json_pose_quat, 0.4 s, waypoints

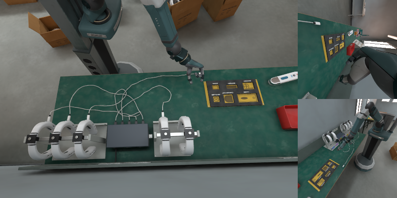R 653 -261 196, 27 -67 -69, 93 37 0, 28, tips 15 17 124, 15 77 125, 7 43 74. Base. Camera 472 -680 989, -8 32 -94, 99 16 -3
{"arm": {"position": [0.653, -0.261, 0.196], "rotation": [0.325, 0.516, 0.762, -0.219], "gripper": 0.028, "thumb": [0.015, 0.017, 0.124], "index": [0.015, 0.077, 0.125], "middle": [0.007, 0.043, 0.074]}, "base": [0.000, 0.000, 0.000]}

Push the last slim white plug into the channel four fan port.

{"arm": {"position": [0.687, -0.145, 0.106], "rotation": [0.343, 0.442, 0.807, -0.189], "thumb": [0.015, 0.016, 0.124], "middle": [0.006, 0.043, 0.073]}}
